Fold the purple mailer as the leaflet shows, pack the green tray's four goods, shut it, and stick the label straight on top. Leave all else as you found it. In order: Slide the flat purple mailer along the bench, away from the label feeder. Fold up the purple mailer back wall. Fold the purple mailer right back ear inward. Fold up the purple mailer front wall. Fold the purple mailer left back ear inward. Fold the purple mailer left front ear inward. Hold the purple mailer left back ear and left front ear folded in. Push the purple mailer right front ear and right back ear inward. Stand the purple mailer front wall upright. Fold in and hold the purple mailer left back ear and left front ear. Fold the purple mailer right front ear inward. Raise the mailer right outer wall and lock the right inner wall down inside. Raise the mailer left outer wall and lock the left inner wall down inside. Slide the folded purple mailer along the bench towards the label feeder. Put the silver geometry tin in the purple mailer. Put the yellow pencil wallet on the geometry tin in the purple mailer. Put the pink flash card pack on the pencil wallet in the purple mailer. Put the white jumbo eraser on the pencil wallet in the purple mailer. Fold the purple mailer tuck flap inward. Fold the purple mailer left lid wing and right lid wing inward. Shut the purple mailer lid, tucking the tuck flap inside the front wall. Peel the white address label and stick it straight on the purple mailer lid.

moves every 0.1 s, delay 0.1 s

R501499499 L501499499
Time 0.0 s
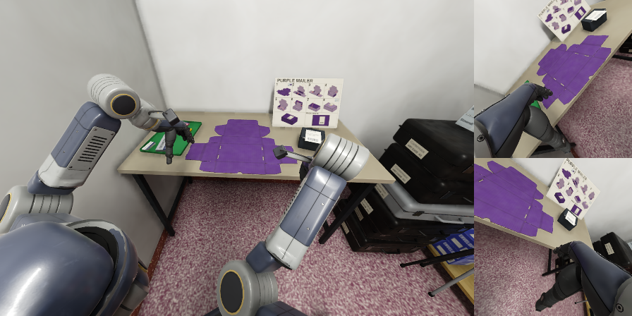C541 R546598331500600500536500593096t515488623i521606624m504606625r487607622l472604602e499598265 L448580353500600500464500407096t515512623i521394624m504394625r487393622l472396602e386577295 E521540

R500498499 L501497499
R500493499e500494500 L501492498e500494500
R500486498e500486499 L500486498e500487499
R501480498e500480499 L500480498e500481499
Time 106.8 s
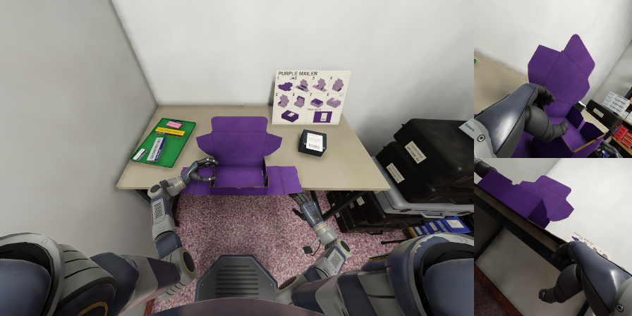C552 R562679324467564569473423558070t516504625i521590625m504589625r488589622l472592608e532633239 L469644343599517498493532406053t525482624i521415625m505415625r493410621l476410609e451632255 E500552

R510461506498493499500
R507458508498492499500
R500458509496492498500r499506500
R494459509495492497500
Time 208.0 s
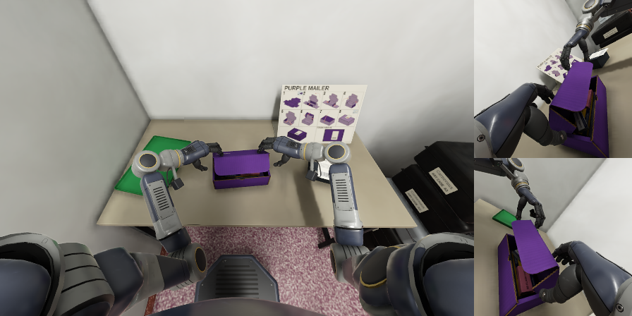C552 R525625347460588524425453546070t515505624i522591626m504588625r487589622l473591609e571628258 L470625343537588529431547445069t515495624i524411625m506412625r490460566l479461559e459630257 E500552

Li500503500
R498496497500501500500t500502500i500499500m500499500r500496500l500496501
R494481490498504498500t500506500i499497500m500498500r500495500 L500499497500499500500
R489470484495507497500t500509500i499496500m500497500r501500500l499500500 L501499496500497500500
R483477486494510496500t500510500i499495500m500497500r500502500 Li500503501
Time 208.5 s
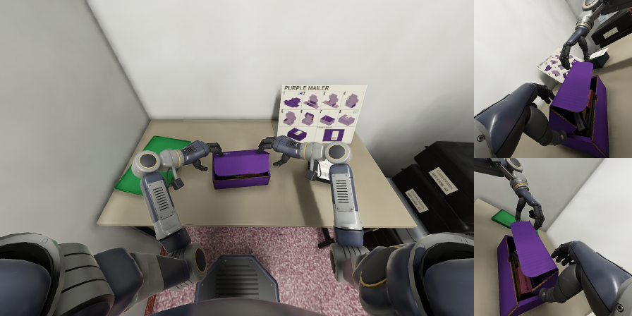C552 R524619344462589524426455550064t515509624i521589626m504587625r487585622l473587610e571628258 L470625342537588530432547444068t515495624i524412625m506412625r490460566l479461559e459631255 E500552

R480489492494513495500t500497500i500499500m500501500r500502500
R479496497494515495500m500501500
R480498498494515495500i501500500r500499500l500499500
R480499498493514495500 Li500501500
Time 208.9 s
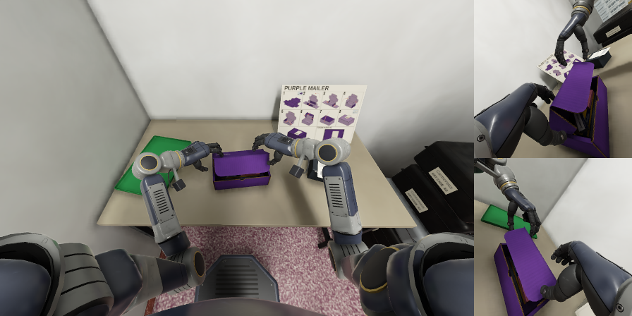C552 R516615341473594521435466568063t515509625i521586626m504586625r488587622l472589609e570627262 L470624342536588530433547443068t515495624i524412626m506412625r490460566l479461559e459631255 E500552

R480500498493514496500t500501500i500500499
R480502499494515496500t499500500i500499500m500499500 Li499501500
R480505500494515495500t500501500r500499500l500499500
R479508501494515495500
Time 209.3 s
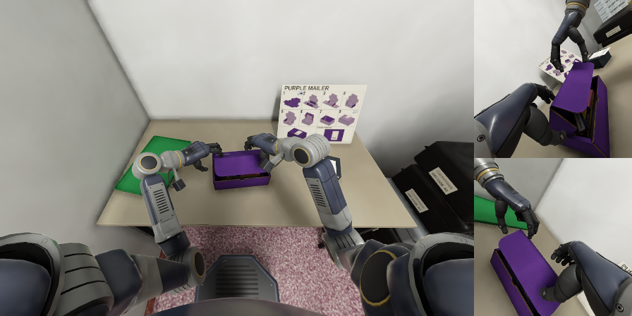C552 R508616341484597516449478583063t515508624i521586625m504586625r488587622l472588609e568625271 L470624342536588530433547443068t515495624i524412626m506412625r490460566l479461559e459631255 E500552

R480509502494515496500t500501500r500499500l500499500 L500500502500501502500t500503500i500497500m500497500
R480510502494514496500t500506500i500497500m500498500r500499500 L502499515497503506500
R482509502494513496500t500501500i499500500m500499500 L505498527494505510500t500504500i500495499m500496500e522479550
R489505501497508497500i499500500 L506499531492507513500t500504500i500495499m500496500
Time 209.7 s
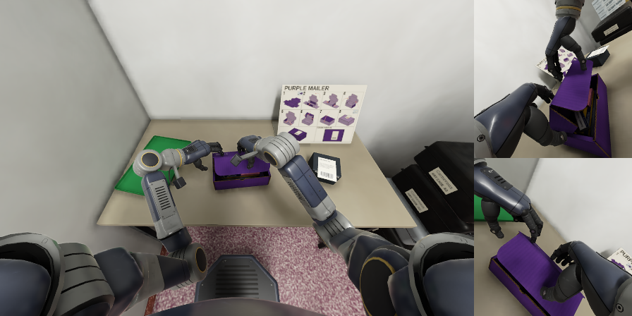C552 R500620342494599510468489594058t515511625i521584625m504585625r488585622l472587609e562621281 L471625347532591527429542444073t515497624i523410626m506409625r490460566l479461559e464627266 E500552

L506502530491508514500t500504500i500496500m500496500
Rt500499500i501500500 L505504528492508514500t500505500i500495500m500495500
Rt501499500 L505504527492508514500i500497500m500497500
L506505527492508514500t500505500i500495500m500495500
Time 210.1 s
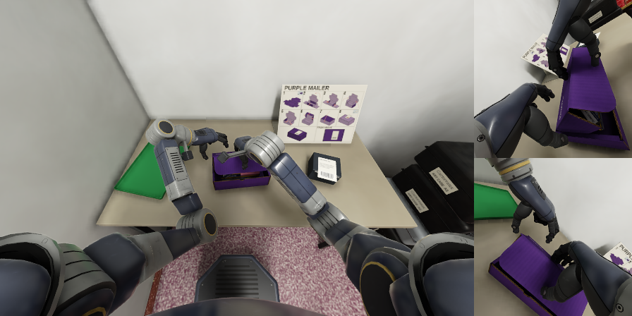C552 R498621342496600508472491596060t515510624i521585625m504584625r488585622l472587609e561620282 L472626359515598511416518449085t515503624i524403625m506403625r490460566l479461559e466616284 E500552

Ri501499500 L506507528492507514500
L506514527493507513500t500506499i500495500m500494500
L505522522494506511500
Ri500499500 L503535509497504507500
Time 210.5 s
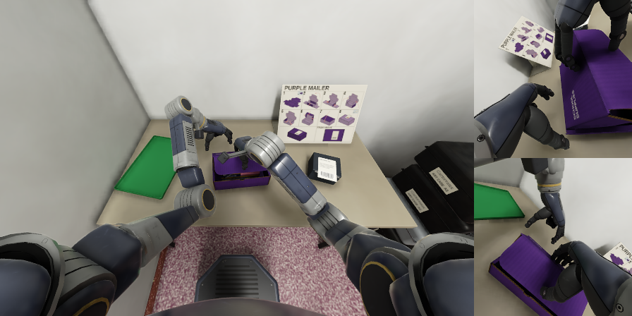C552 R498621342496600508472491596061t515509624i521585625m504585625r488585622l472587609e561621282 L474631371494600498409494458096t515509624i524396625m506398625r490460566l479461559e463606296 E500552

L501541499t500501500
Ri500498500 L501528496500500500500
L501509498
Ri501498500
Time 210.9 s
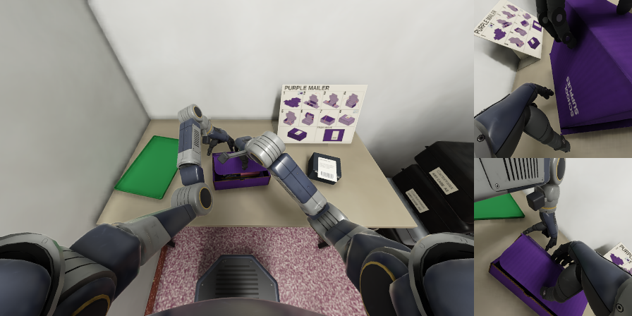C552 R498621342496600508472491596061t515509624i521585625m504585625r488585622l472587609e561621282 L474644372490599495409489461096t515511623i524396625m507396625r490460566l479461559e462609294 E500552

hold
L500499498
Rt500501500m500499500r500499500l500499500
R500502497504499502500t500504500i500497500r500494500l500494500 L499499494
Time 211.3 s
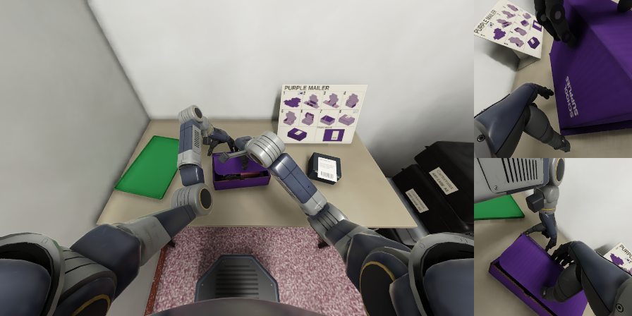C552 R498621342496600508472491596061t516509624i521585625m504584625r488585622l473587609e561621282 L475645372490599496409489461096t515511623i524396625m507396625r490460566l479461559e462609293 E500552

R500506495511497504500t500508500i500495500m500498500e507515470 L499499489500499500500e505505492
R500507496513497505500i500496500 L499499488500498500500
R500506500510498504500t500507499i500495500m500498499r500497500l500498500
R500505505507498502500t500507499i500495500m500497499r500497500l500498500
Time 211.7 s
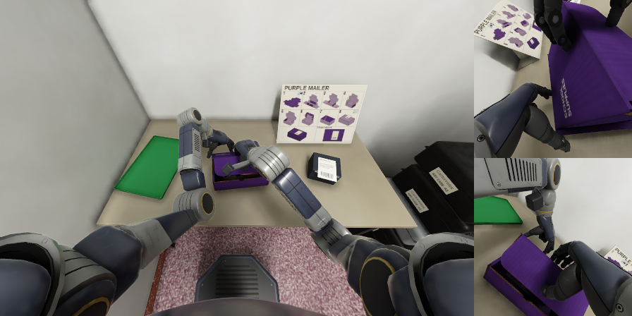C552 R498623342489597523470474592053t516514624i521582625m504582625r488579622l473581609e563627269 L474644368490599496410489459096t515511623i522396625m507396625r490460566l479461559e464611291 E500552

R499504509504499501500i500495500m500497500r500497500l500497500 Li502500500
R499504510503499501500t500507499m500497500r500497500l500497500
R500504509503499501500i500497500m500497500r500497500l500497500
R500505508503498501500t500507500i500497500r500497500 Li502500500
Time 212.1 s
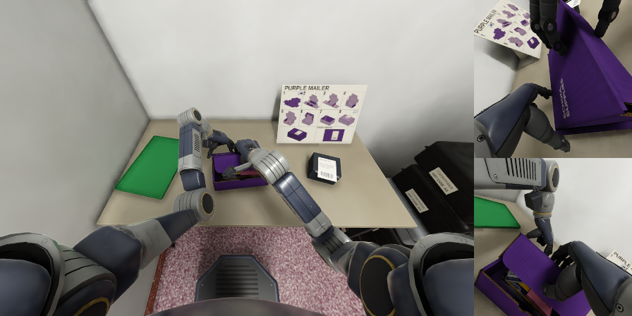C552 R497624345487595528468469590046t516517624i521578625m504578625r488575622l473577609e563628266 L474645368490599495410489459096t515511623i523396625m507396625r490460566l479461559e464611291 E500552

R500506508503498501500i500497500m500498500l500498500
R500505505502499500500t500506500i500497500m500498500r500498500l500498500 Li503499500
R500503502i500497500m500497500r500498500l500497500
Ri500497500r500498500
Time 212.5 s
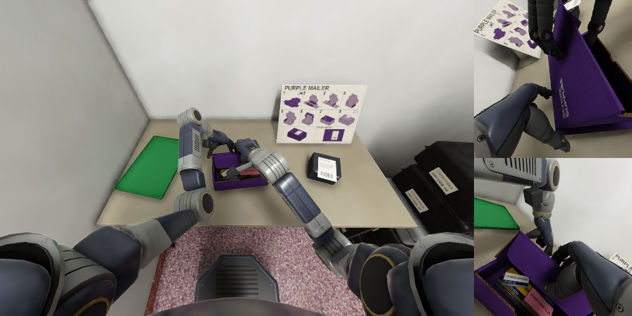C552 R497626348486594531467466588040t516521624i521575625m504576625r488572622l473574609e563628265 L474644369490599496410489459096t515511623i523396625m507396625r490460566l479461559e464611291 E500552

Rt500501500i500498500m500499500
Ri500499500
R501507497504499502500t500501500
R502516492509497504500t500501500i500501500r500501500
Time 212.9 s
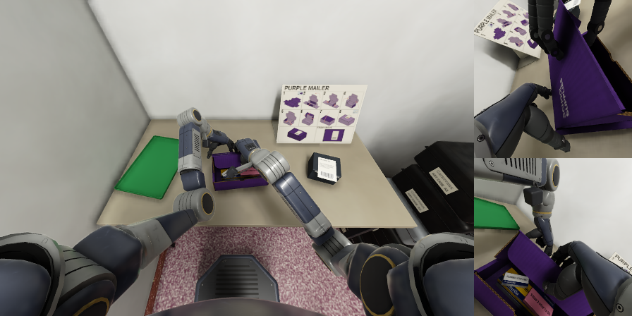C552 R497626347484593533467464587039t515520624i521574625m504575625r488571622l473573609e562629261 L474645368490599495410489459096t515511623i524396625m507396625r490460566l479461559e464611291 E500552

R502519489511497505500t500499500i500502500m500502500r500502500l500502500
R502517489510498504500t500501500i500501500m500499500r500501500l500501500 Li502500500
R501516492t500499500i500501500m500501500r500501500l500502500
R500515493501501500500l500501500
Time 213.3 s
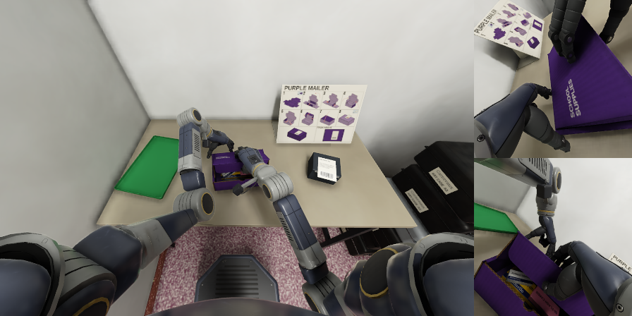C552 R498633344478587544466451581042t516519624i521577625m504575625r488573622l473574609e548634237 L474644369490599496410489458096t515511623i524396625m507396625r490460566l479461559e464611291 E500552

R500513493496502499500t500496500i500504500m500505500r500504500l500504500
R500511493493502497500m500505500r500504500
R500509493491502496500i500503500 Li503501500
R500509493490503495500i501502500l500501500
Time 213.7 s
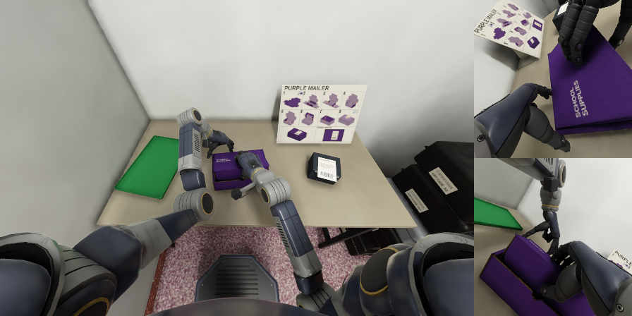C552 R498637341481591537468458585054t516512624i520581625m504581625r488577622l473578609e547634236 L474645369490599495410489458096t515511623i524396625m507396625r490460566l479461559e464611291 E500552

R500510492490503496500t499498500i501505501m500504501r500507500l500505500
R500513490491503497500t498499500i501504501m500501501r500505500l500506500 Li502500500
R500515488t499498500i501504501m500502501r500505500l500506500
R500514488500500500500i500501500e468498468
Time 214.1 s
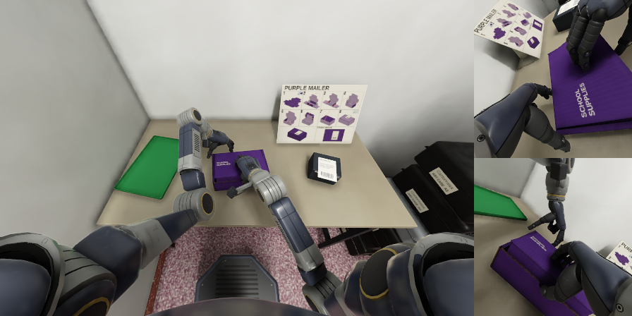C552 R498642337487595528469469590060t515511624i521585626m504586626r488582622l473584609e549634237 L474645368490599495410489459096t515511623i525397625m507396625r490460566l479461559e464611290 E500552

R501511491502500500500i500498500m500498500e464495466
R501509493m500496499 Li500500499
R501508496m500494499 Li499500500
Rt500501500m500497499r500499500l500499500 Lt500498501i499503501m500501500
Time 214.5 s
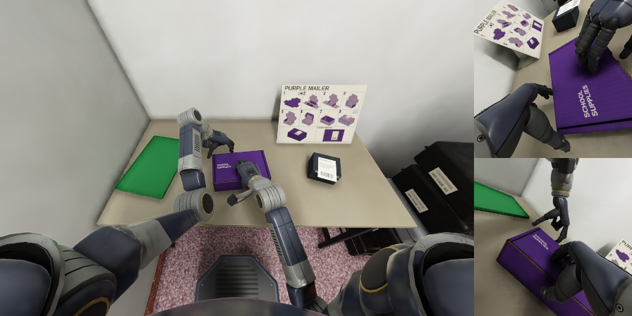C552 R498645335486594530470467589060t515511624i521584626m504587625r488583622l473586609e538632227 L474645368490599495409489459096t515511623i525397624m507396625r490460566l479461559e464611291 E500552

R507491499500502500500i500498500m500495500 L499487501
R515473499501504500500t500503500m500499500r500497500l500497500 L498468503501501499500t500497501i499502501
R525466502503508499500t501508499i499496499m500499500 L498466496502505498500t500489500i499510500m500509500
R534472506504512498500t501513499i499494499m500498500r500499500l499499500 L499480482502510496500t500488500i499511500m500512500
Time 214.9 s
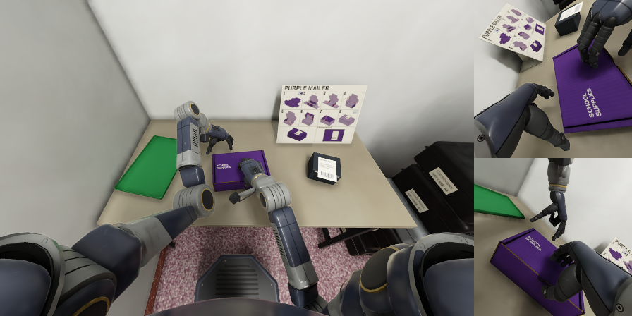C552 R504637335489594533475465590054t515514624i521581625m504585625r488581622l473583609e540632229 L474635368492600497408491462089t515505625i524402626m506399625r490460566l479461559e464608293 E500552

R541482505505513499500t500501500i500499500m500499500 L499492474501514494500t500490499i500509499m500512500
R546492498505511500500t499494501m500497501 L500497472501515493500t500490500i500509500m500512500
R547498492505510499500t499491500i500504500m500499500r500502500l500502500 L500499479501511495500t500487500i500511500m500512500
R547500490505510499500t500494500i500503500 L500499490501505498500t500487500i500511500m500512500
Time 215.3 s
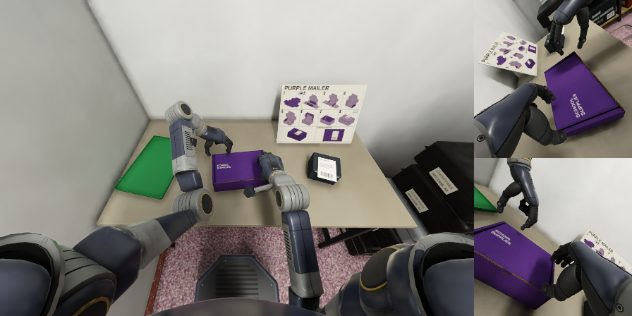C552 R524632336496591541491459591052t515514624i521580625m504582626r488581622l472584609e531629221 L474633358500600500402500480059t515490625i523417626m506416625r490460566l479461559e463612290 E500552

R536501492504507499500 L500499497t500489500i500511500m500512500
R517501496e500498495 Lt500491500i500505500m500505500
R503500499500501500500e509503500 Lt500498500i500506500m500505500
R503499499500501500500t500499500i500501500m500502500r500502500l500501500e512503500 Lt500497500m500504500
